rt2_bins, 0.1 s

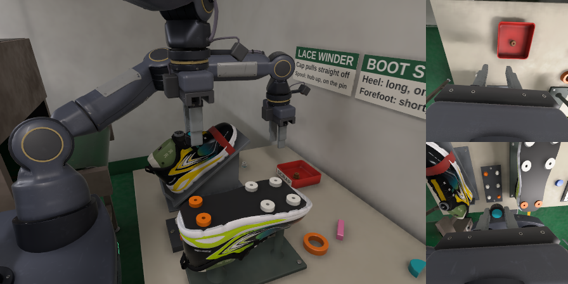R 355 44 1058, 0 0 -100, 0 -100 0, 31. L 659 218 918, 7 0 -100, -6 -100 -1, 40. Base. Camera 253 -379 1247, 29 86 -43, 95 -32 -2

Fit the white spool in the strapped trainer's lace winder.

0 128 128 128 128 128 128 255 117 140 125 128 130 123 163 128 128 128
